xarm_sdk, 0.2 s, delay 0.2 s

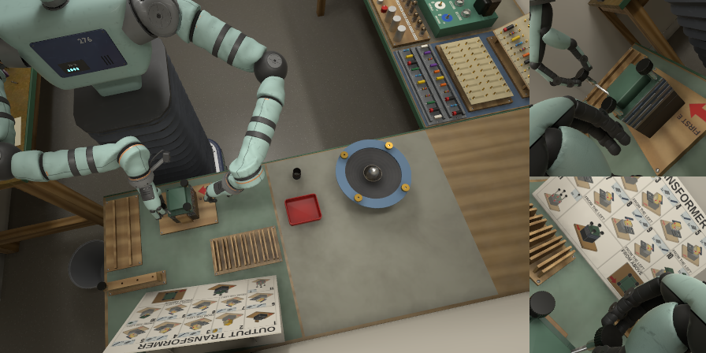R 432 91 179, -4 -2 -100, 100 0 -4, 17, tips 13 23 104, 20 53 105, 5 54 105. L 432 265 161, 0 0 -100, -1 100 0, 30, tips 13 -18 104, 20 -60 105, 5 -61 105. Base. Camera 780 392 1097, -38 1 -93, 20 98 -7
right.set_servo_cartesian([431.9, 90.5, 178.8, -177.7, 0.9, 90.3])
right.set_gripper_position(184)
right.move_thumb(12.5, 23.5, 104.3)
right.move_index(20.4, 52.6, 105.0)
right.move_middle(5.1, 54.4, 105.3)
left.set_servo_cartesian([432.3, 265.3, 161.1, -179.8, -0.2, -179.5])
left.set_gripper_position(318)
left.move_thumb(13.0, -17.8, 104.0)
left.move_index(20.0, -60.4, 105.4)
left.move_middle(5.4, -60.6, 105.1)
base.move(0.0, 0.0, 0.0)

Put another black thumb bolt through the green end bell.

right.set_servo_cartesian([431.3, 90.3, 168.4, -177.8, 0.9, 90.3])
right.set_gripper_position(30)
right.move_thumb(13.0, 37.4, 100.3)
right.move_index(19.3, 46.8, 103.2)
right.move_middle(4.8, 46.0, 102.1)
left.set_servo_cartesian([432.2, 265.5, 161.1, -179.8, -0.2, -179.5])
left.set_gripper_position(321)
left.move_thumb(13.2, -17.6, 104.0)
left.move_index(20.1, -60.6, 105.4)
left.move_middle(5.4, -60.3, 105.4)
base.move(0.0, 0.1, 0.0)
